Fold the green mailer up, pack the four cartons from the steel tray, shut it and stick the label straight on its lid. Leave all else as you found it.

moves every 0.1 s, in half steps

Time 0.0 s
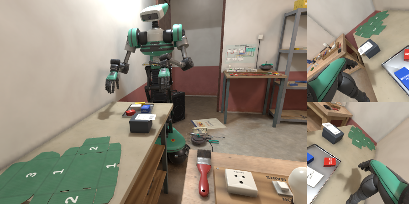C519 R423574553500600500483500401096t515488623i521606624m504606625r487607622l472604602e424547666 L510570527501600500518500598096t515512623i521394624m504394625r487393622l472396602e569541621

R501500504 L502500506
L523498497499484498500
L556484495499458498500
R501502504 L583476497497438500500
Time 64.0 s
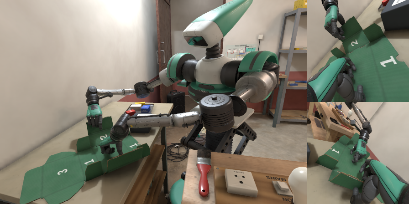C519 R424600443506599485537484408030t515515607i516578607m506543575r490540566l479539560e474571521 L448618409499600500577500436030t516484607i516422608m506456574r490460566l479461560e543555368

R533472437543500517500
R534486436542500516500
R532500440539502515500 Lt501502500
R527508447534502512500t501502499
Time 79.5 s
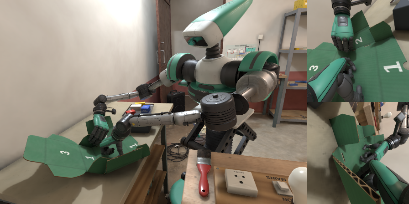C519 R421612429456581461571506430000t513537624i521551625m504551625r488547621l473550609e478575524 L447618408499600500586500449029t513484607i516423607m506456574r490460566l479461560e544553366

Rt500498500i499504501m500502500r501502500l500503500 L503522500502498499500t505502502
R497498500500500497500t501493500i499510500m500511500r500511500l500509500
R489492496509504488500t501487500i500515500m500516500r500515501l499516500
R481484495517508477500t502489501i501514500m500514500r499519501 Li499500501
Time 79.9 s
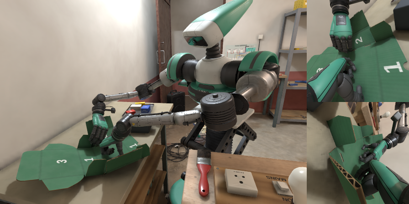C519 R421611429458583463571505430015t514530624i520560625m504560625r488557621l473559609e477574522 L447618408499600500586500450029t512484607i516423607m506456574r490460566l479461560e544553366

R478478494523510470500t501494501m500509501r500512500l500509500 Lt506502503
R478476494524512469500l500506500 Li499499501
R478478494523512470500t500501500
R478478494523510470500r500501500l500503500
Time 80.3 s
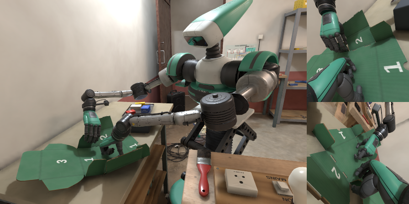C519 R417606428476595482566502424029t515524624i521568625m504569626r488569622l472570609e471570510 L447618408499600500586500449029t513484607i516423607m506456574r490460566l479461560e544553366

R478478494521510469500
R480478493521510471500 Li499498501
R486488495514508482500
R494496499507502492500 Lt506502503
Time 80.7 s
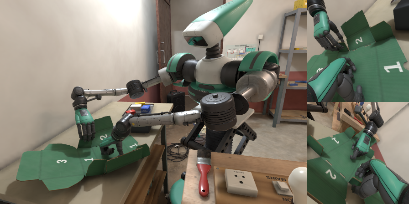C519 R414602428491599494561501421029t515525624i521569625m504569626r488569622l472571609e466563497 L447618408499600500586500449029t513484607i516423607m506456574r490460566l479461560e544552366

hold
Lt507502503i499498501
hold
Li499497501
hold
R497504500
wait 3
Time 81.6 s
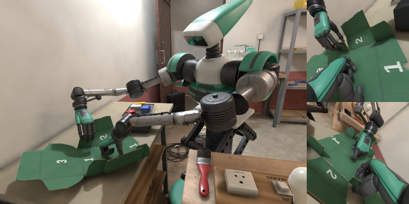C519 R415602428491599494562501421029t515525624i521569625m504569626r488569622l472571609e466563496 L447618408499600500586500449029t513484607i516423607m506456574r490460566l479461560e544553366

R493508498502502499500 L502522503i499497501
R489512496502504496500 L501522502
R485512494502504496500 L498522501
R486510495502504496500 L497522500
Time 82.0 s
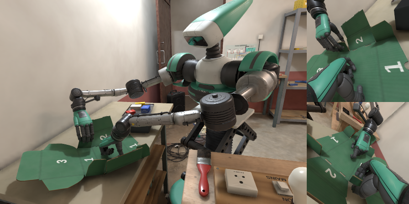C519 R413603427493600496560501420029t515525624i521569625m504569626r488569622l472571609e466562493 L447618408500600500586500449030t515484607i516421608m506456574r490460566l479461560e544553367

R490510497
R494506499502502499500
Lt504501502
Rt500503500i500498500m500496500r500497500l500497500
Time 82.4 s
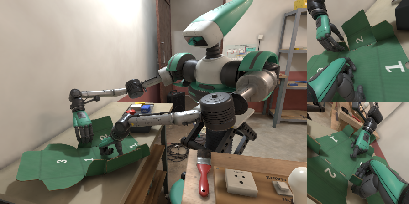C519 R413604427494600497559501419029t515525624i521568625m504569626r488569622l472571609e466561492 L447618407500600500586500450031t516485607i516421608m506456574r490460566l479461560e543553367

Rt500505500i500496500m500494500r500495500l500495500 Li499499501
Rt500505500i500496500r500495500l500495500 Lt503501502
Rt500504500i500495500m500494499r500495500l500495500
Rt500504500i500495500m500494500r500495500l500495500 Li499500500
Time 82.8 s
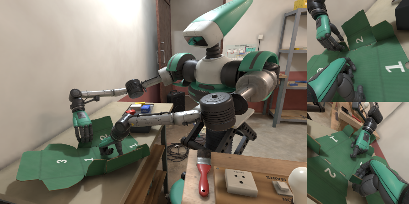C519 R412604427494600497559501419018t515530624i521564625m504563625r488564622l472566609e466561492 L447618407500600500586500450031t516485607i516421608m506456574r490460566l479461560e543553367

Rt500504500i500495500m500494500r500495500l500495500 Lt502500502
Rt500504500i500495500m500495500r500495500l500495500
Rt500504500i500495500m500494500r500495500l501495500 Li500501500
Rt500504500i500495500m500494500r500495500l501495500 Lt502500502
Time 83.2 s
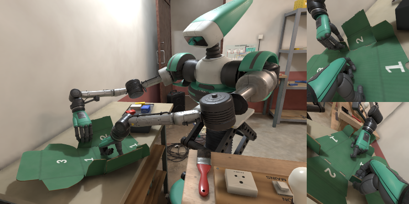C519 R412604427494600497559501419005t515535624i521557625m504554626r488557622l472558609e466561492 L447618408500600500586500450031t515485607i516421608m506456574r490460566l479461560e543553367

Rt500504500i500495500m500495500r500495500l500495500
Rt500505500i500495500r500495500l500495500
Rt501508497i500496498m501497498r500494500l500494500 Lt501499502
Rt503524490i499489495m501493496
